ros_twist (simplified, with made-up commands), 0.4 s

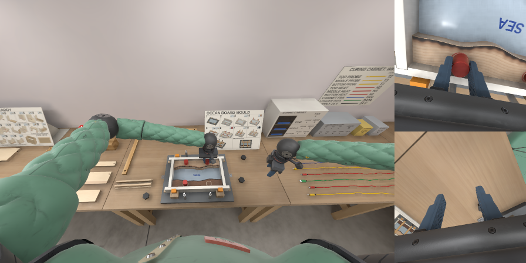R 501 -414 141, 0 0 -100, -93 36 0, 51. L 601 -69 72, 0 0 -100, -3 100 0, 26. Base. Head 0 46. Camera 144 -6 831, 69 0 -72, 0 -100 0

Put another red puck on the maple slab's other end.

right_twist: {linear: {x: 0.000, y: 0.000, z: 0.000}, angular: {x: 0.00, y: 0.00, z: 0.00}}
right_gripper: {position: 0.051}
left_twist: {linear: {x: 0.001, y: 0.000, z: 0.000}, angular: {x: 0.00, y: 0.00, z: 0.00}}
left_gripper: {position: 0.041}
cmd_vel: {linear: {x: 0.000, y: 0.000}, angular: {z: 0.000}}
head: {pan: 0.00, tilt: 0.00}
